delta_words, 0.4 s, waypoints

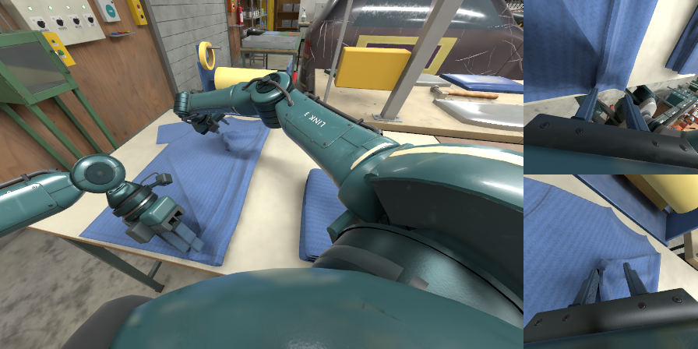R -163 363 640, 28 69 66, 77 -57 27, 44. L -156 374 158, 53 81 -23, 80 -58 -18, 44. Base. Head -38 45. Camera 1247, 0 71 71, 100 0 0

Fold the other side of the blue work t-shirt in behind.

R left 17 up 21 near 5 tipaway 0 L left 17 up 19 away 4 tipaway 0 B500500500
